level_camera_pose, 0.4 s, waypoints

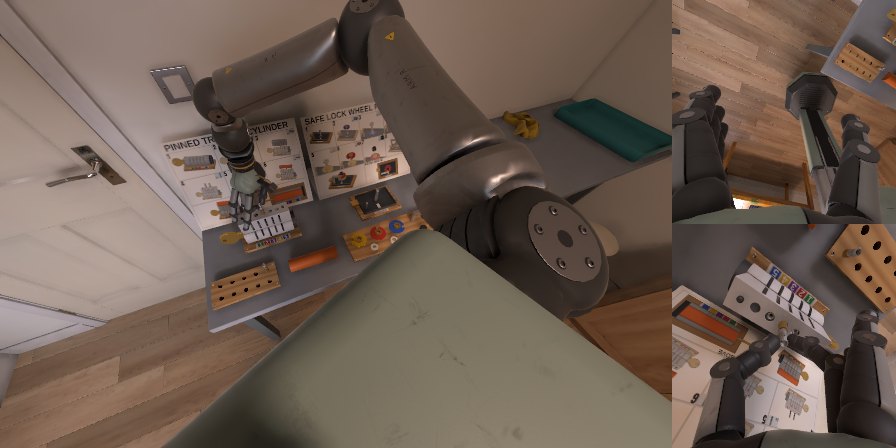R -229 520 426, -3 100 -1, -48 -2 -88, 5, tips 0 -13 144, 23 84 143, 0 10 146, -23 78 145. L -505 258 15, 0 100 0, 75 0 66, 126, tips 0 76 145, 23 -74 147, 0 -74 147, -23 -74 147. Base. Head -41 56. Camera 688, 0 83 56, 100 0 0
R443630356497600499452498412005t500500500i500500500m500500500r500500500 L374565254500600500575500566126t500500500i500500500m500500500r500500500 B500500500 E500500

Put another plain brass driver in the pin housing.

R443633356497600499452498412000t500508497i500505496m500486494
